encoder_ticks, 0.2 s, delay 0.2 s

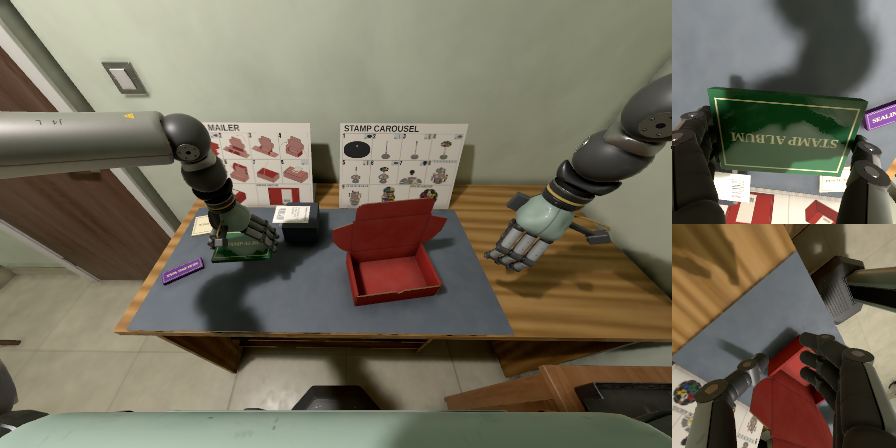R joints 144 69 -134 119 -84 25 -13, 419 -367 204, -3 14 -99, -85 53 10, 35, tips 0 -27 145, 23 26 147, 0 26 147, -23 26 147. L joints 116 46 -120 112 -72 13 67, 499 248 121, 0 -2 -100, -6 100 -2, 126, tips 0 84 140, 23 -81 142, 0 -81 142, -23 -81 142. Torso joints 736. Base. Head 0 48. Camera 133 0 611, 67 0 -75, 0 -100 0
3688,2837,523,3400,1092,2335,1896,35,0,-27,145,23,26,147,0,26,147,-23,26,147,3368,2567,685,3317,1227,2196,2808,126,0,84,140,23,-81,142,0,-81,142,-23,-81,142,736,0,0,2048,2048,2594

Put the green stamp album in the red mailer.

3688,2837,523,3400,1092,2335,1896,36,0,-28,145,23,26,146,0,26,146,-23,26,146,3335,2428,776,3410,1230,2184,3079,126,0,69,146,23,-74,145,0,-73,145,-23,-74,145,736,0,0,2048,2048,2594
